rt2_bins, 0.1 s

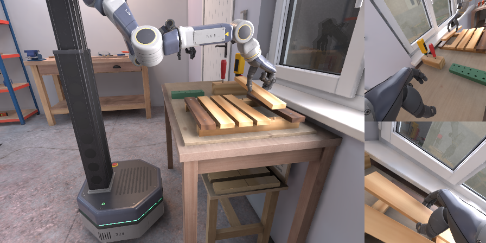R 651 -342 888, 0 14 -99, 100 1 0, 43, tips 16 16 124, 23 74 125, 6 74 125, -10 43 56, -22 42 51. L 463 241 969, -6 -24 -97, -86 51 -8, 68, tips 15 -5 125, 24 -88 125, 6 -88 125, -10 -41 66, -21 -39 59. Base. Camera 249 -1036 1065, 13 91 -39, 99 -15 -2

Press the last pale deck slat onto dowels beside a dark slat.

0 128 126 118 119 129 127 181 128 128 128 128 128 128 128 128 128 128 128 128 128 128 128 124 136 122 140 125 126 74 128 128 128 128 128 128 128 128 128 128 128 128 128 128 128 128 128 128
